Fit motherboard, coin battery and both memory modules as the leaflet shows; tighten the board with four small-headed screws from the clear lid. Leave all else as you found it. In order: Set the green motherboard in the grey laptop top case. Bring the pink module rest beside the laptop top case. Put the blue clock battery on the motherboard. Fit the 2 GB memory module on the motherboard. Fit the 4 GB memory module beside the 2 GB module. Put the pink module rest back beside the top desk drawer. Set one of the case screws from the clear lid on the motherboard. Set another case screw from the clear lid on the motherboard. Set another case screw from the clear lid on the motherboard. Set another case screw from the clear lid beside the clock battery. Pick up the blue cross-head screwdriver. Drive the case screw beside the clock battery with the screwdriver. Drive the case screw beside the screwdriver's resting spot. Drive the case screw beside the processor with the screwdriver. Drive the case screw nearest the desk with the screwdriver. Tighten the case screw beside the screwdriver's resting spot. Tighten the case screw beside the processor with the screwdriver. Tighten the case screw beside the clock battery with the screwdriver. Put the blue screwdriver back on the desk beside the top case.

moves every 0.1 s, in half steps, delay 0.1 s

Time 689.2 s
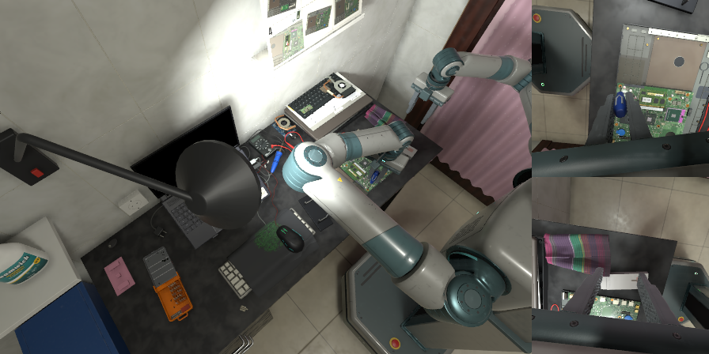C562 R639750443500600500563500422060e721704444 L589758380500600500419500559019e519664340

L502500498500454500500
L501498496500410500500e507492503
L501498496500378500500
L502498498500366500500
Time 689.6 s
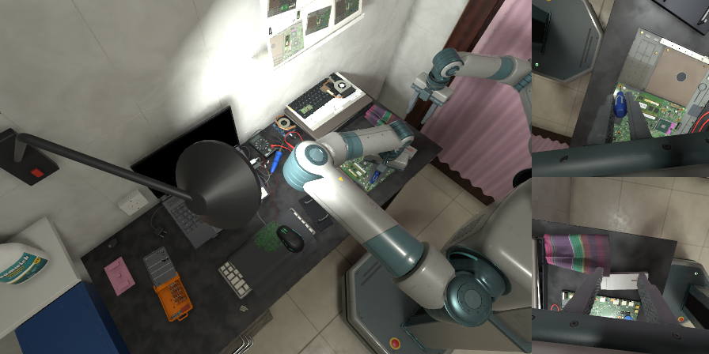C562 R639750443500600500563500422060e721704444 L589758380500600500404500528019e520663340

L502498498500364502500e507486503
L502498498500364502500
L502498498500364502500e511482504
L502498500500364500500
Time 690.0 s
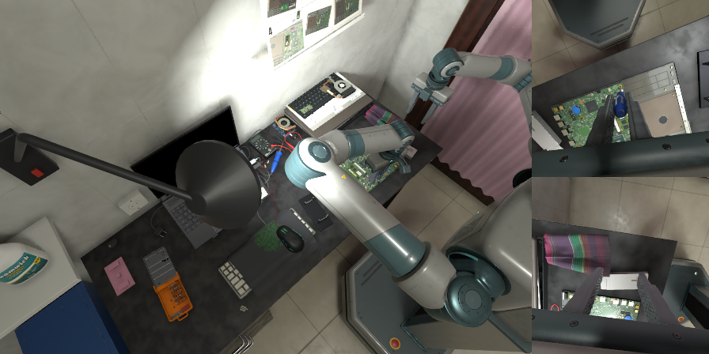C562 R640750443500600500563500422060e721704444 L590758380500600499415499447019e521660340

L500498500500364500500e509484503
L500498500500364502500
L500498498500364502500
L500498500500364502500e511482502
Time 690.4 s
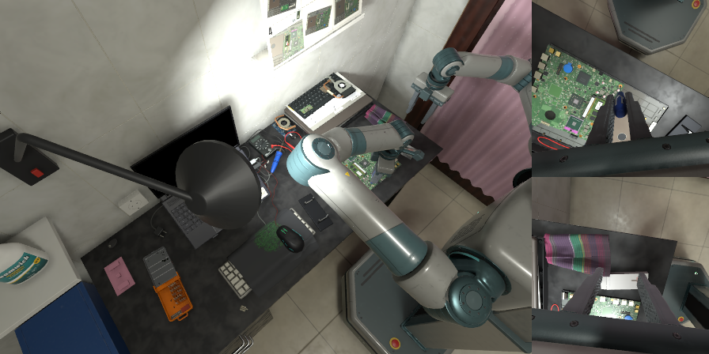C562 R639750443500600500563500422060e721704444 L590758380500600499484499401019e522657341

L500498498500364500500
L500498498500364500500e510478500
L498498498500364500500
L498498498500364500500
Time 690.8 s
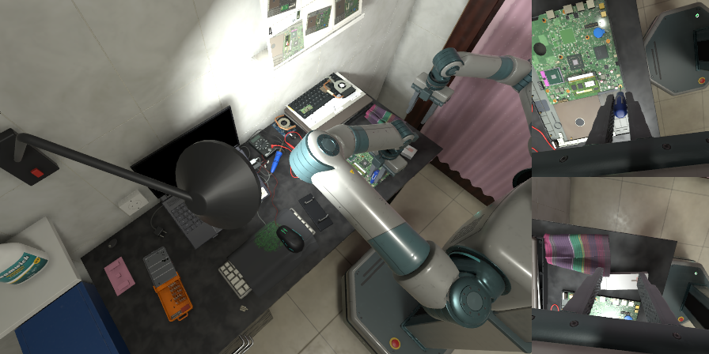C562 R640750443500600500563500422060e721705444 L590758380501600500564499423019e524654341

L498500498500364500500e513478502
L498500498500364500500
L498498498500364500500
L497498496500364500500e519476503
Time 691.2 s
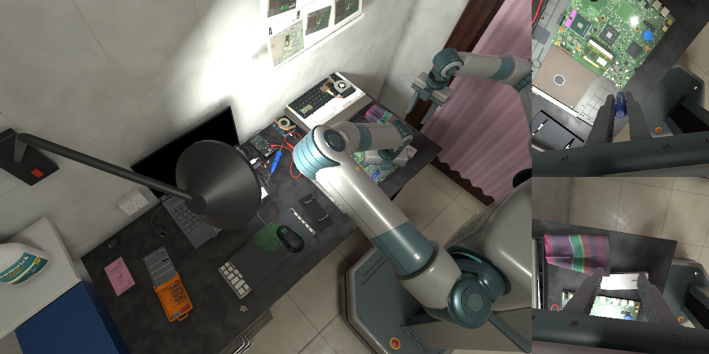C562 R639750443500600500563500422060e721704444 L589758380501600500600499497019e526649341

L497498496500364500500
L499498496500364500500
L499498496500364500500e525470504
L499498496500364500500
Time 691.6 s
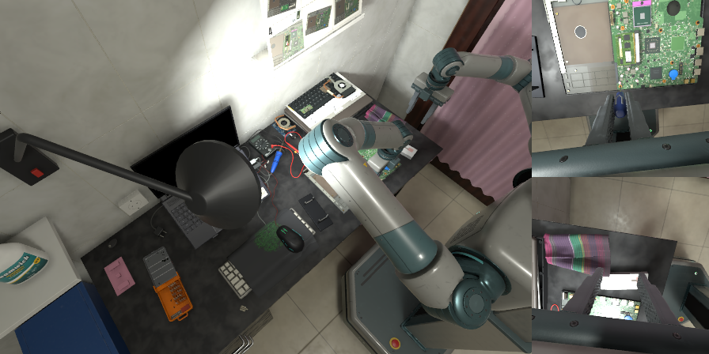C562 R640750443500600500563500422060e721704444 L589758380500600500568500573019e529644341

L499498496500370500500
L499500496500440500500
L500502498500532500500e494512503
L500504498502602500500
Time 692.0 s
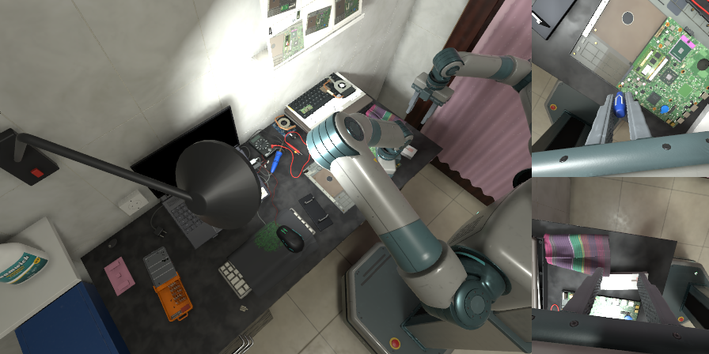C562 R640750443500600500563500422060e721704444 L589758380500600500515500599019e533639341

L500502498502630500500
L502502500500636500500e476540502
L502502500500638500500
L502502500500638500500e484532503
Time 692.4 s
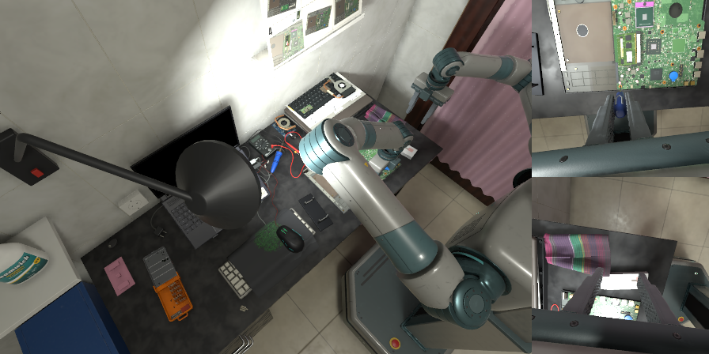C562 R639750443500600500563500422060e721704444 L589758380500600500580500560019e529644341

L502502498500638498500
L502502498500638498500
L502502498500638500500e484536503
L501502496500640500500e486530502
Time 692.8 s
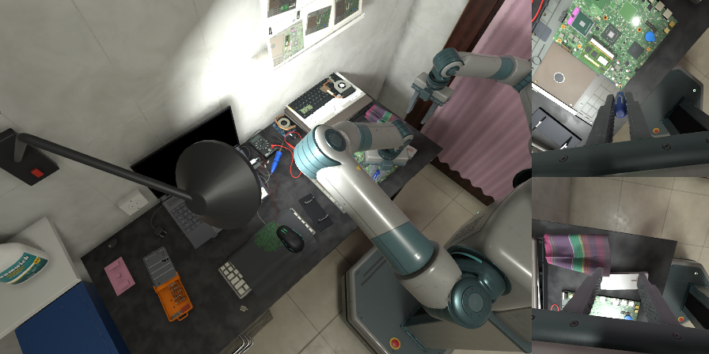C562 R640750443500600500563500422060e721704444 L589758381500600500598499480019e526649341

L501502496500640500500
L501502496500638498500e488526500
L501502496500638498500
L499502494500638498500
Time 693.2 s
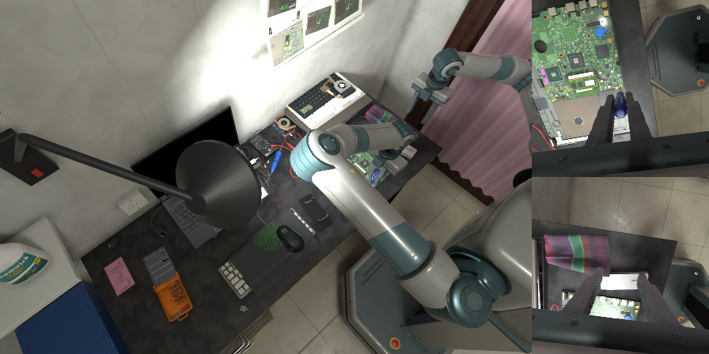C562 R640750443500600500563500422060e721704444 L590758380500600499549499413019e524654341

L499502494502638500500e490524500
L499502494500638498500
L499502494500638500500
L499502496500638500500e494520501
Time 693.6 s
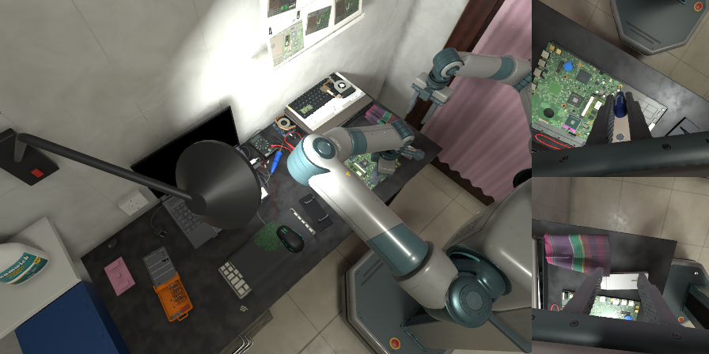C562 R640750443500600500563500422060e721704444 L590758380500600499467499406019e522657341

L497502496500638500500
L497502496500638498500
L497502496500638498500e491520497
L497502496500640500500
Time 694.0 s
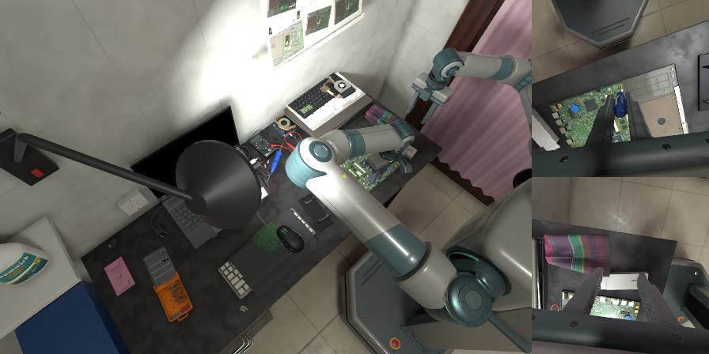C562 R640750443500600500563500422060e721704444 L590758380500600499407499462019e521660341

L497502496500640500500
L497502496500638500500e491516497
L498502498500608498500
L498502498500562498500
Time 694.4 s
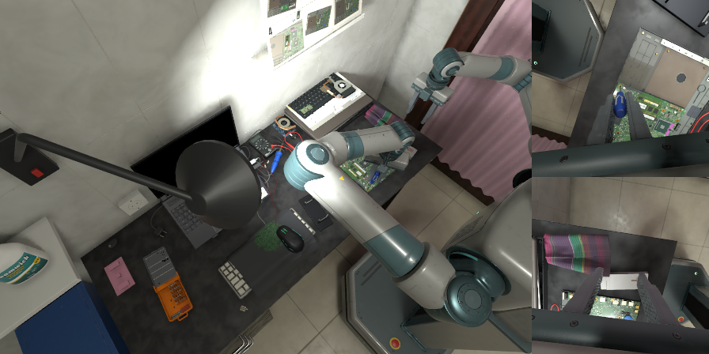C562 R640750443500600500563500422060e721705444 L589758380499600500410499544019e520662340

hold
hold
hold
L500502498500494500500
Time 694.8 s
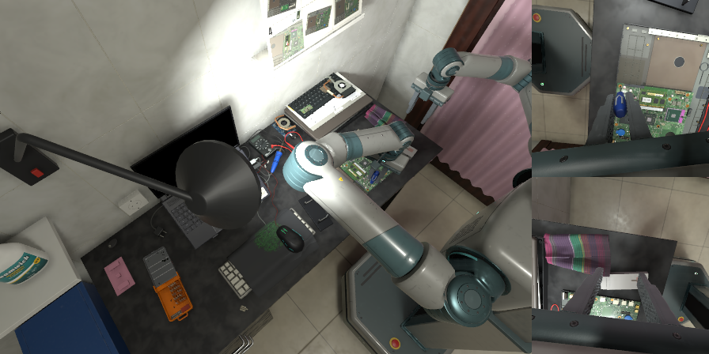C562 R639750443500600500563500422060e721705444 L589758380500600500419500559019e519663340

L499500496500456500500
L499498496500410500500
L501498496500378500500e504490501
L502498498500366500500
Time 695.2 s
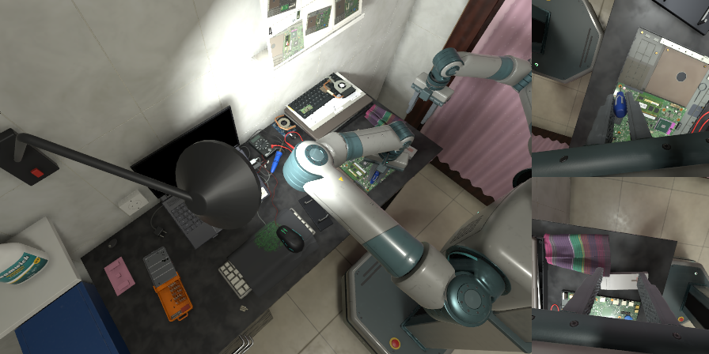C562 R640750443500600500563500422060e721705444 L589758380500600500404500528019e520663340

L502498498500364502500
L502498498500364502500e509486505
L502498498500364500500
L502498498500364500500e509482503
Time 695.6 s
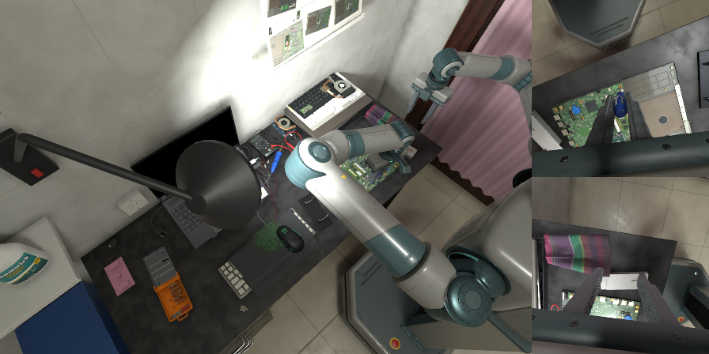C562 R640750443500600500563500422060e721705444 L590758380500600499415500447019e521660340

L500498500500364502500
L500498500500364502500
L500500500500364502500e511484504
L500498500500364500500
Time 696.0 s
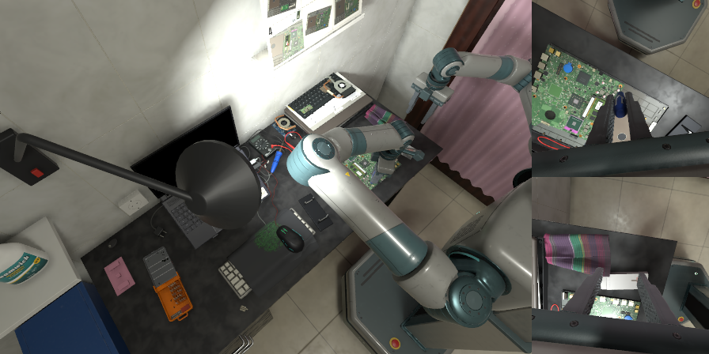C562 R640750443500600500563500422060e721704444 L590758380500600499484500401019e522657341

L500498498500364500500e510478500
L498498498500364500500
L498498498500364500500e513478502
L498498498500364500500
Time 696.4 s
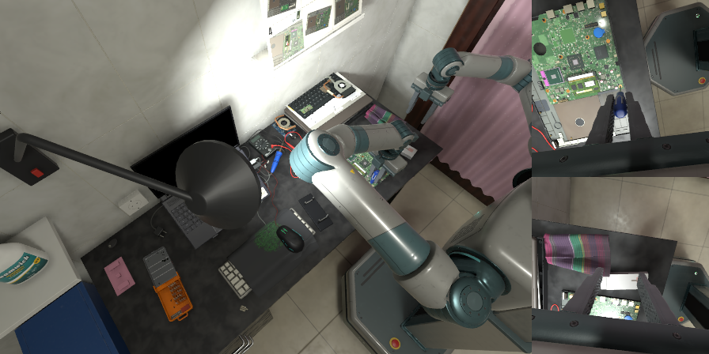C562 R640750443500600500563500422060e721705444 L590758380501600500564499423019e524653341

L498498498500364500500
L500498498500364500500e514476502
L498498498500364500500
L497498496500364500500
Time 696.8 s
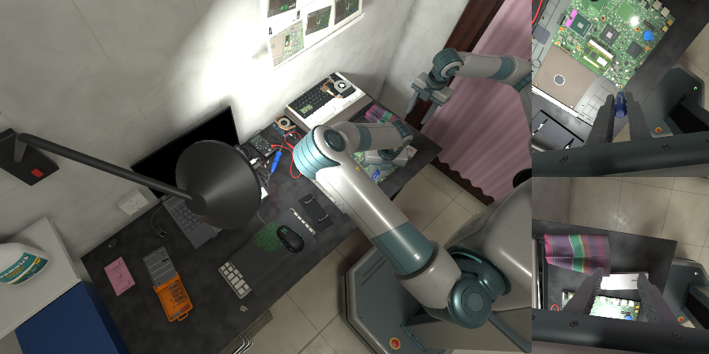C562 R639750443500600500563500422060e721704444 L589758380501600500600499498019e526649341

L497498496500364500500e521472503
L497498496500364500500
L499498496500364500500
L499498496500364500500e525470504
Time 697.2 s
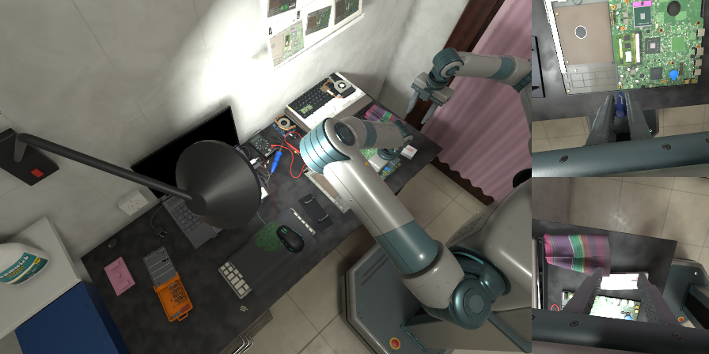C562 R640750443500600500563500422060e721704444 L589758380500600500568500574019e530643341

L499498494500372500500
L499500496500442500500
L500502498500532500500
L500504500502600500500e480532501
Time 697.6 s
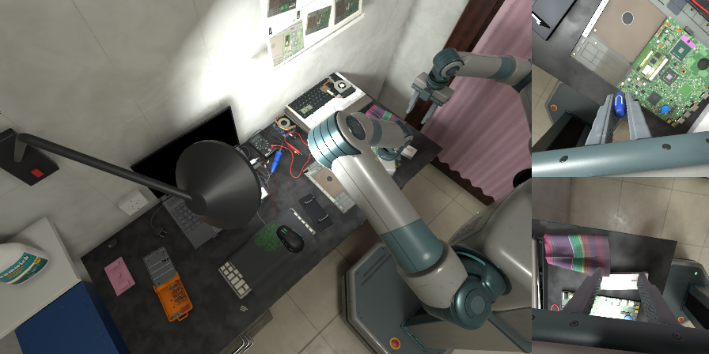C562 R640750443500600500563500422060e721704444 L589758380500600500516500599019e533639341

L500502500502628500500
L502502500500636500500
L502502500500638500500e478538502
L502502500500640498500
